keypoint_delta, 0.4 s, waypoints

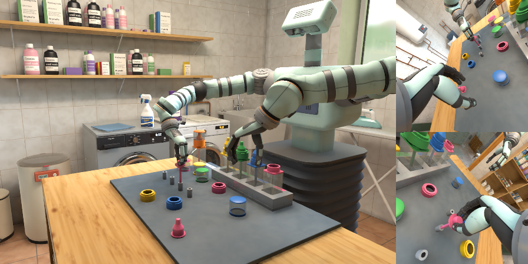R -62 299 985, 0 100 0, 51 0 -86, 15, tips 13 26 104, 17 55 105, 3 54 105. L 124 218 719, 1 100 1, 89 0 -45, 47, tips 13 -9 105, 18 -68 106, 4 -68 106. Base. Camera 1284, 0 19 98, 100 0 0

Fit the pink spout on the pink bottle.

R512447496508500487492500513t501514495i500490497m500494498 L427548489499500519495499479t500497500i500500500m500501500 B500500500
